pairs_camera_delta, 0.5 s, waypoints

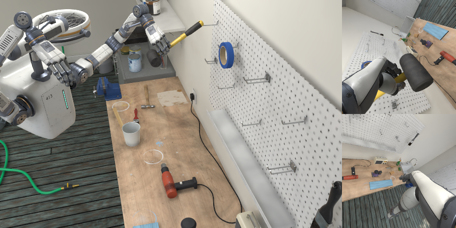R -405 -138 1262, 2 80 60, 85 30 -43, 96, tips 15 -12 123, 21 106 124, 4 106 125, -13 107 122, -28 104 102. L -40 -299 1671, 49 65 58, -20 -57 80, 13, tips 16 -29 124, 22 -58 126, 3 -57 125, -12 -60 121, -27 -58 109. Camera 1481, -3 -80 -60

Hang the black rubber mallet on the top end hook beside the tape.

R: position x=-1 y=+0 z=+0 | L: position x=+6 y=+6 z=+7 rotation rx=+0.4 ry=+0.9 rz=-1.2 grip=-13 thumb thumb_x=-2 thumb_y=-21 thumb_z=-8 index index_x=-1 index_y=+11 index_z=-4 middle middle_x=+1 middle_y=+8 middle_z=-4 ring ring_x=+0 ring_y=+1 ring_z=-1 little little_x=+0 little_y=+1 little_z=+0
